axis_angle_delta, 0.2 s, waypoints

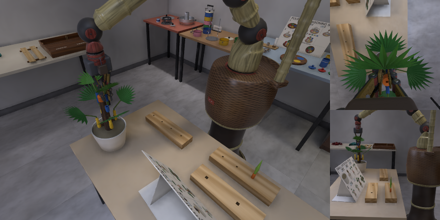R 775 -13 351, 0 0 -100, 96 29 0, 12. Camera 797 706 827, -30 -71 -64, -92 39 0

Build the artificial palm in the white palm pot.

position: 0.1 -0.1 0.0; rotation: 0.72 -0.31 -0.63 0.1; gripper: 0.8
